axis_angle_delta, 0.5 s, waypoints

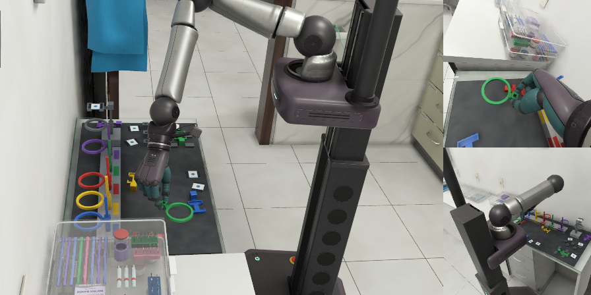R 445 299 897, -23 11 -97, 44 90 0, 4, tips 15 34 124, 16 59 125, 6 45 63, -10 42 56, -22 42 51. Base. Camera 403 1453 1812, -7 -84 -54, -100 2 9

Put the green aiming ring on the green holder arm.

position: 3.5 -4.5 5.4; rotation: 0.00 0.00 -1.00 36.0; gripper: 0.0; thumb: 0.1 1.6 -0.5; index: 0.2 -1.6 -0.6; middle: 0.0 0.0 0.0; ring: 0.0 0.0 0.0; little: 0.0 0.0 0.0
base: 0.0 0.0 0.0
